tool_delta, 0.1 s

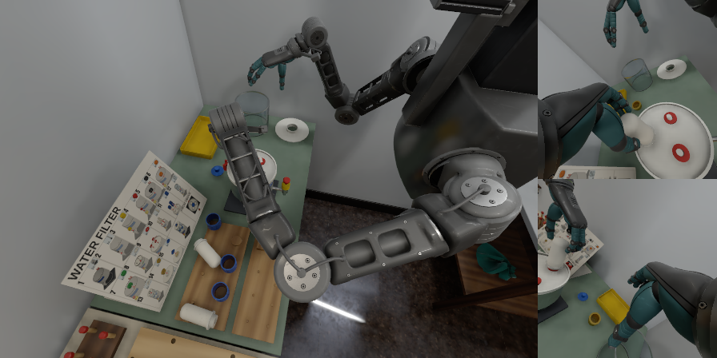R 11 524 774, -25 97 -5, -95 -25 -16, 96, tips 15 -12 123, 21 106 124, 4 106 125, -13 107 122. L -78 579 525, 0 100 -1, 14 -1 -99, 51, tips 15 -13 124, 24 -80 125, 6 -80 126, -10 -40 64. Base. Camera 1638, 3 82 57, 100 -3 0

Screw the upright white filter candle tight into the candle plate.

R500500500500500500500t500500500r500500500 L501500500500500450501t500500500i500500500m500500500r500500501 B500500500
